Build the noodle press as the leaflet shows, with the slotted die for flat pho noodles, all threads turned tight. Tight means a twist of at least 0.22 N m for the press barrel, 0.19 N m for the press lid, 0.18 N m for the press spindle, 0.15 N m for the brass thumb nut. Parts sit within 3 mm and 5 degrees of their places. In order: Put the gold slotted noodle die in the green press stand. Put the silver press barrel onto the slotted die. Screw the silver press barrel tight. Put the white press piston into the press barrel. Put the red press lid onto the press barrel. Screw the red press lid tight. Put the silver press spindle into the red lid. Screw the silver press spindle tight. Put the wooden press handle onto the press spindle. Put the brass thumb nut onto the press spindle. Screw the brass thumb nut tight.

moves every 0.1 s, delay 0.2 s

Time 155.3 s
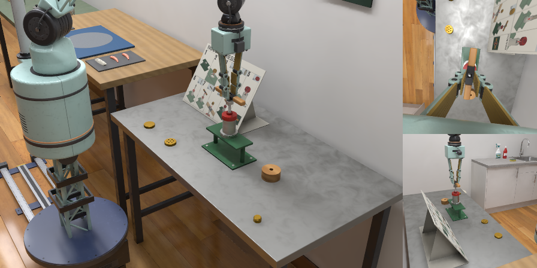C530 R528691652501600499585500553023e456514671

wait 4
R500500499501499501500
R500502499
R500504500
R500505501
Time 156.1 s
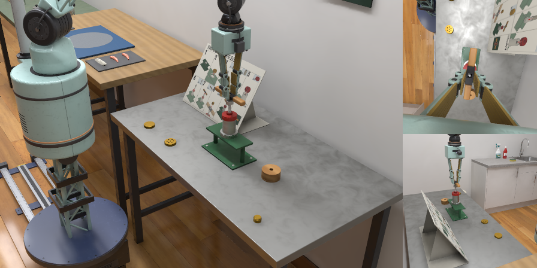C530 R528691652500600500584500554023e456514671

R500505500
R500505500
R500505500
R500505500
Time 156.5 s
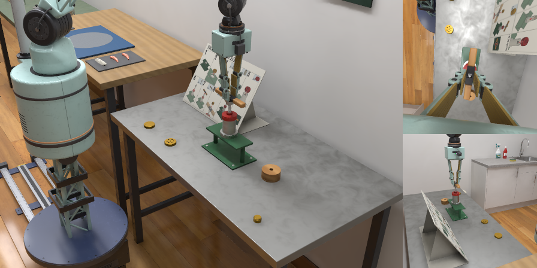C530 R528693652500600500584500554023e457515671

R500505500
R500500500
hold
hold
hold
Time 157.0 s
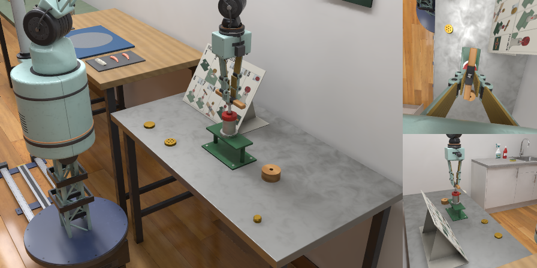C530 R528694652500600500584500554023e458516670

hold
hold
R500500500500500500518
hold
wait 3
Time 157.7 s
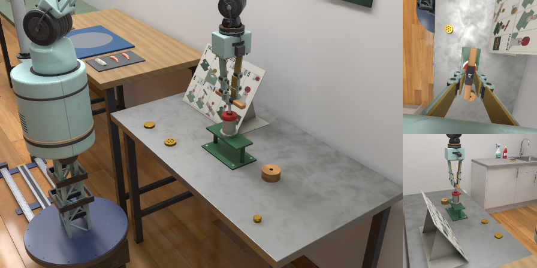C530 R528694652500600500584500554035e458516670

R500494499
R500486497
R502481485499493497500
R506482470497484493500
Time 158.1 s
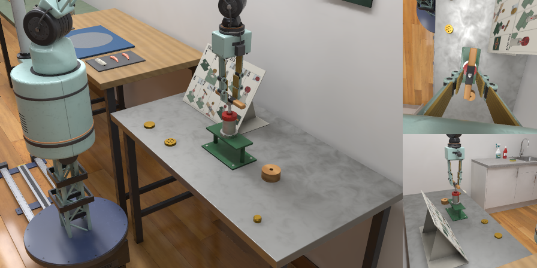C530 R528692652500600500584500554041e458516670

R507485460494479489500
R508487458491479485500
R508488459489479482503
R508489457487479485500
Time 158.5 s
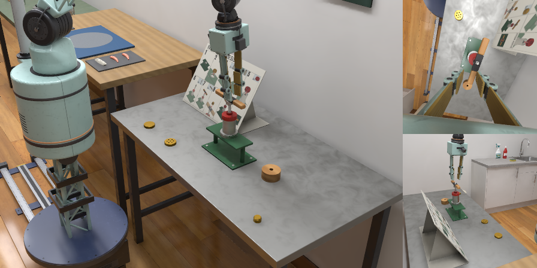C530 R531686640511599496570495572041e451511667

R508491454486478489500
R510492453485477493500
R509494446484475497500
R510496441483473500500
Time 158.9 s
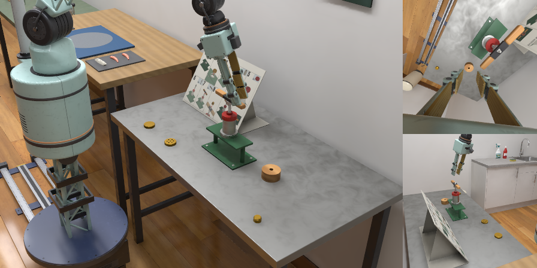C530 R534681622532594487543497590044e443507661

R510501437483472504500
R510506437483471505500
R510516441483469507503
R508526445482468507500
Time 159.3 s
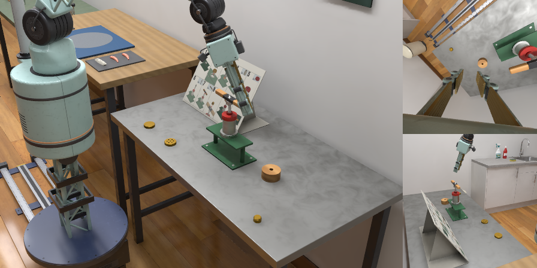C530 R539680599537591481505518598044e443510651

R507535451482467508500
R507540456482467508500
R506544460483467508500
R505546464484467509500
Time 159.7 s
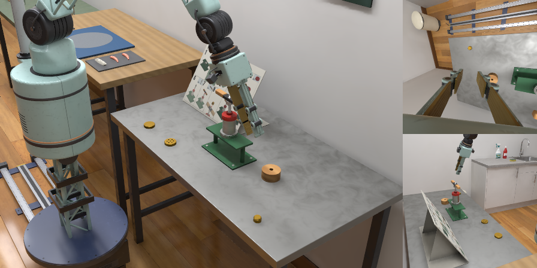C530 R543691578536591478457537583047e449520638

R503545468488470510500
R503543472491472511500
R502541476495474513503
R502539479500476517500
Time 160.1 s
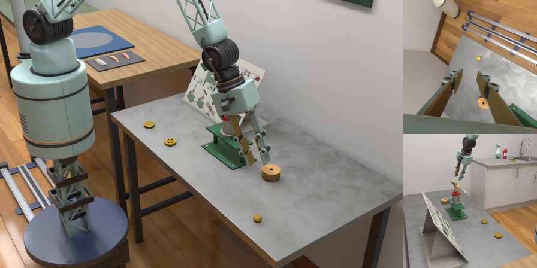C530 R545709564533592478421540547047e458536625

R503536482504478519500
R503533485507480519500
R502532487508480516500
R502533486507479513500
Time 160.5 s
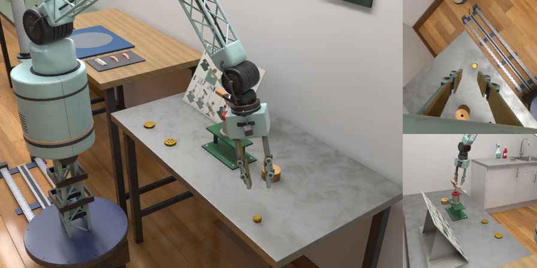C530 R546725556516598489403517516050e466553615

R501534487505481508500
R501531492502488504500
R501524496500495500500
R501514499
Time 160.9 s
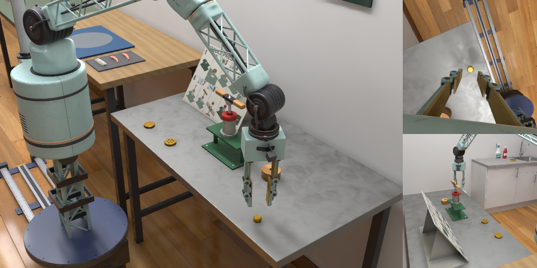C530 R547736551500600501400500492050e474577606

R500507500
R500502500499500499500
hold
hold
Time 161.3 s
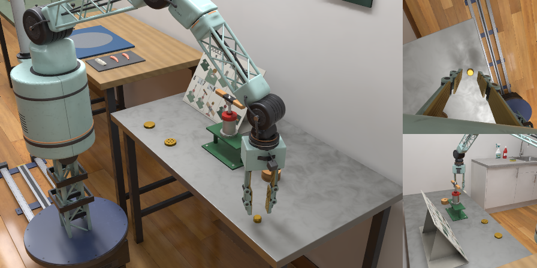C530 R547743550500600501401500487050e476583604

hold
hold
R499510501
R499519501
R498523500
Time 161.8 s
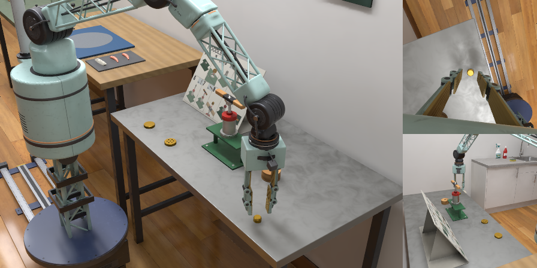C530 R547743550500600500401500487050e476582604

R499518500499500500500
R499509500
hold
hold
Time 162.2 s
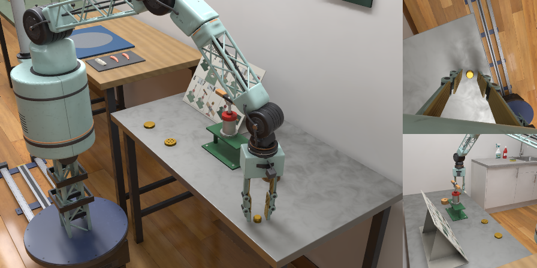C530 R546751550500600500401500487050e477588603

R500500500500500499460
R500501500500500500460
R500501500500500500460
R501500500500500500469
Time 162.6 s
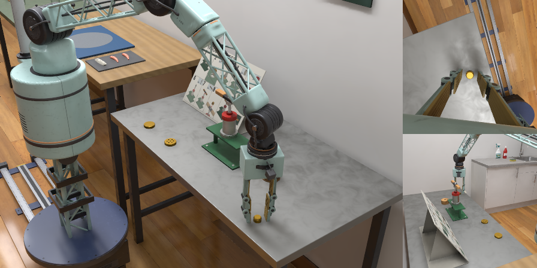C530 R546752550500600500401500487050e477588603

hold
hold
hold
hold
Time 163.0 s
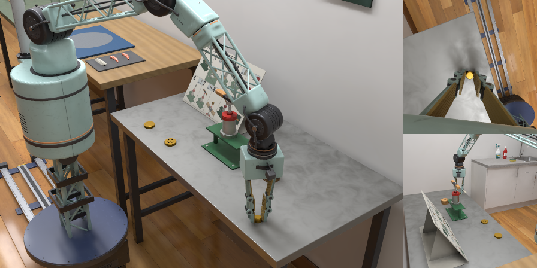C530 R546752550500600500401500487027e477588603

R500493500
R499484501
R497473505499499499500
R494469510498498497500
R492470515495497494500
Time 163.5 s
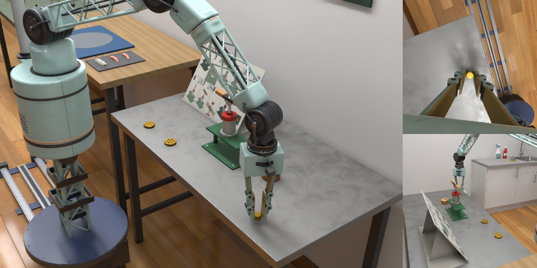C530 R546748550500600500401500487027e477586604

R491474517493496491500
R491477519491495489500
R490475520490495489500
R488472523490494489500
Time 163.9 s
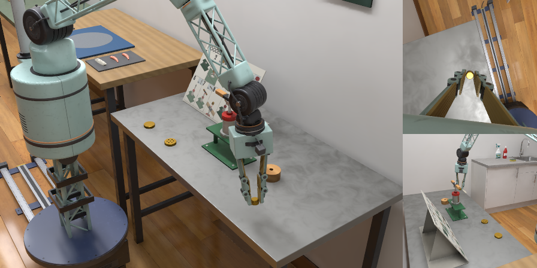C530 R543737556512599491402510482027e472567610

R487468528491493490500
R484462534495492496500
R482458539498491501500
R481457542500490505500
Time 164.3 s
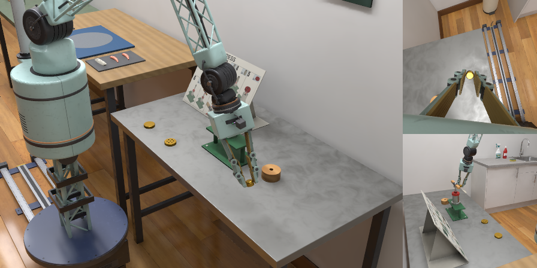C530 R538725567530593478407523470027e464547619

R482459545501490505500
R483462548501489505500
R483464549500489505500
R484468552500488504500
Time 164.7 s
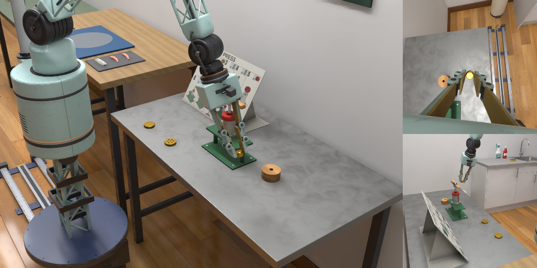C530 R530707584530593480412519457027e455529632

R485472555500487505500
R487477558501486505500
R490481561501486506500
R494483561503485509500
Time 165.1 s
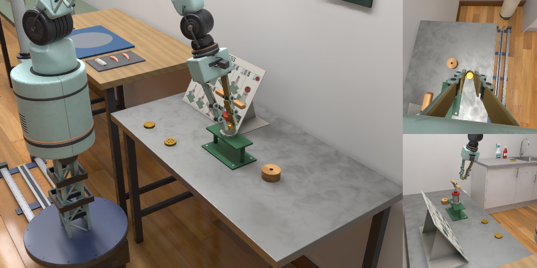C530 R523694606529594483420514442027e446514647

R499484560505484513500
R506485556508484518500
R511486552509485521500
R516487547508486518500
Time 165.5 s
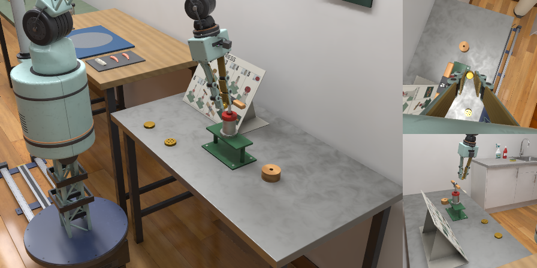C530 R520687631519598490433506426027e443507661

R519488542505487511500
R516496531503491504500
R511507519502494500500
R506511507
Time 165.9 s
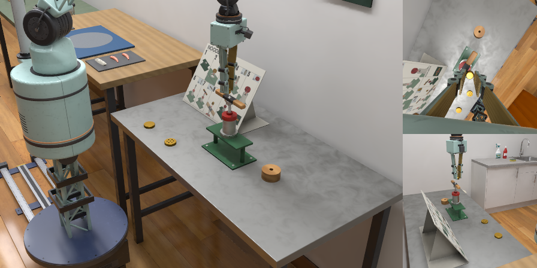C530 R526682649499600499447499415027e450510670

R503506502
hold
hold
hold
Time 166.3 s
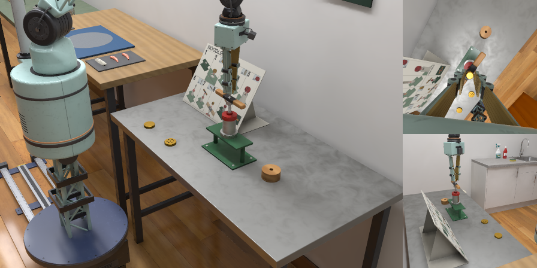C530 R528685652499600500450500413027e453512672

R500500500
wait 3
R500502500499500499500
R500504500
R499505500
R500505500
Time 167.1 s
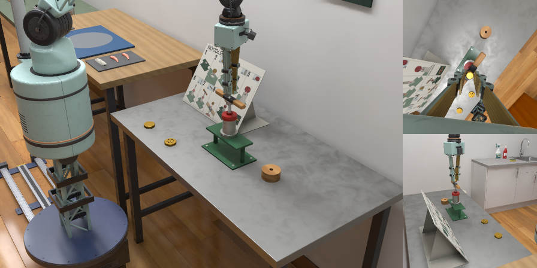C530 R528685652500600500450500413027e453512672

R500505500
R500506500
R500506500
R500505500
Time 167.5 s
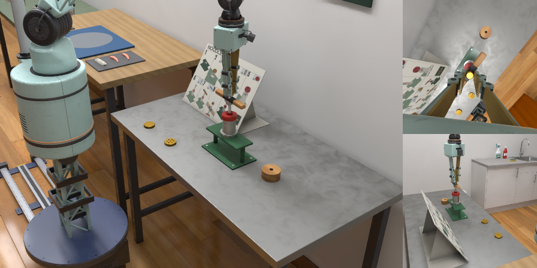C530 R528688652500600500450500413027e454513672

R500500500
hold
hold
hold
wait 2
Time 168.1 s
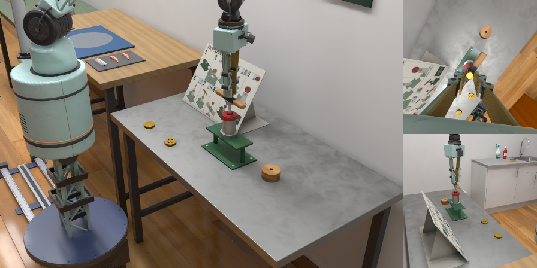C530 R528689652500600500450500413027e455513672

R500500500500517500500
R500500500500534500500
R500500500500542500500
R500500500500541500500
R500500500500541500500
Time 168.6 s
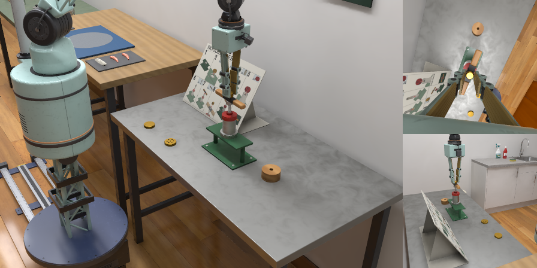C530 R528689652500600499426500433027e455513672

R500500500500542500500
R500500500500542499500
R500500500500542499500
R500500500500542499500
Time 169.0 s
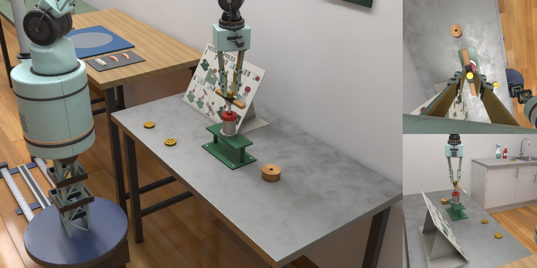C530 R528689652500600499401500486027e455513672

R500500500500542500500
R500500500500542499500
R500500500500542499500
R500500500500542499500
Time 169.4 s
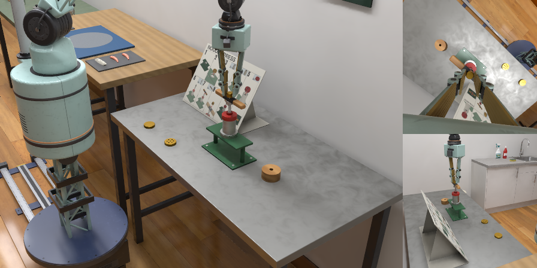C530 R528689652500600499411500545027e455513672

R500500500500542499500
R500500500500542499500
R500500500500542499500
R500500500500542500500
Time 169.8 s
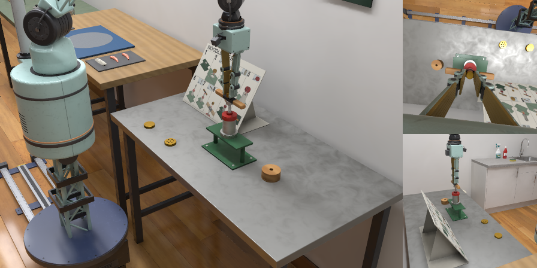C530 R528689652500600499453501588027e455513672

R500500500500542500500
R500500500500542500500
R500500500500542499500
R500500500500542500500
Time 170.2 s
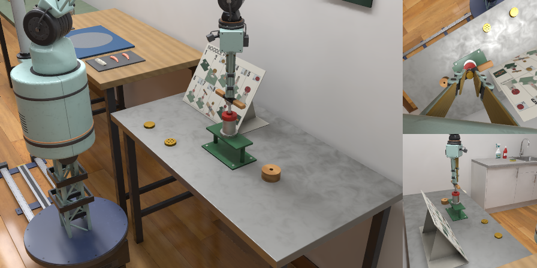C530 R528689652500600499512501599027e455513672

R500500500500542500500
R500500500501542500500
R499500500501542499500
R499500500500542499500
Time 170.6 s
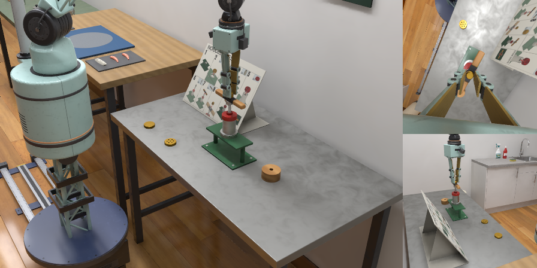C530 R528689652500600499566501575027e455513672

R500500500500542500500
R500500500501542500500
R500500500501543500500
R499500500500543499500
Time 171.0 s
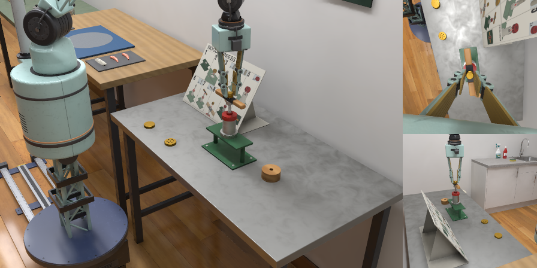C530 R528689652500600499597500524027e455513672

R500500500500542499500
R500500500500542499500
R500500500500542500500
R500500500500542500500
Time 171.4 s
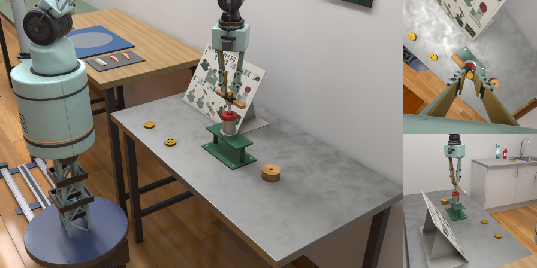C530 R528689652500600499593499464027e455513672

R500500500500542499500
R500500500500542499500
R500500500500542499500
R500500500500542500500
